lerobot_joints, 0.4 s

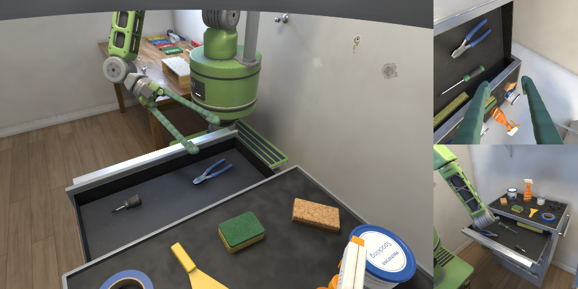R joints -24 48 107 68 69 -104, 402 448 1062, -50 73 -48, -74 -8 66, 86. Torso joints 109. Camera 696 995 1511, -41 -67 -62, -86 52 2
{"j1.pos": -23.8, "j2.pos": 48.0, "j3.pos": 106.6, "j4.pos": 68.0, "j5.pos": 68.9, "j6.pos": -104.2, "grip.pos": 62, "t1.pos": 109.4}

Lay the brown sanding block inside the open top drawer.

{"j1.pos": -36.7, "j2.pos": 45.2, "j3.pos": 100.1, "j4.pos": 62.7, "j5.pos": 60.6, "j6.pos": -99.7, "grip.pos": 62, "t1.pos": 109.4}
